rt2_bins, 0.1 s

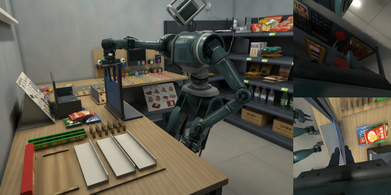R 563 -30 1027, 0 17 -99, 100 2 0, 17. L 235 243 552, 45 -12 -89, -22 95 -24, 34. Base. Camera 897 1170 1274, -40 -87 -28, -90 43 -4

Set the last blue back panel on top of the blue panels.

0 140 120 135 128 124 126 201 128 128 128 128 128 128 175 128 128 128
